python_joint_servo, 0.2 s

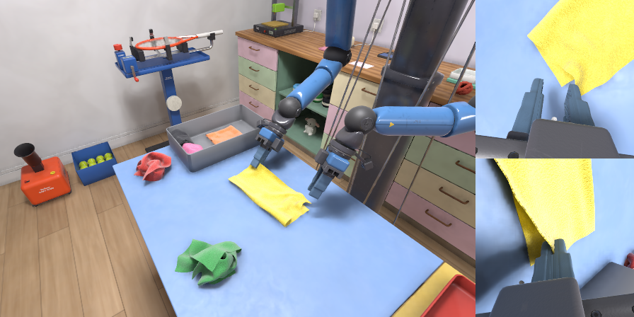R joints -13 -24 102 -8 -35 -78, 419 -157 31, 69 7 -72, 72 7 69, 2. L joints -34 -20 112 -17 -66 -11, 390 79 75, 52 -4 -85, -64 -68 -36, 27. Torso joints 777. Base. Camera 850 402 607, -42 -66 -62, -83 56 -3
right.servo_j([-0.226, -0.416, 1.779, -0.147, -0.609, -1.355])
right.gripper.move(0.002)
left.servo_j([-0.586, -0.343, 1.962, -0.289, -1.145, -0.188])
left.gripper.move(0.027)
torso.move(0.777)
base.move(0.000, 0.000, 0.000)

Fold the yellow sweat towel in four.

right.servo_j([-0.226, -0.416, 1.779, -0.147, -0.606, -1.355])
right.gripper.move(0.000)
left.servo_j([-0.594, -0.318, 1.955, -0.272, -1.196, -0.073])
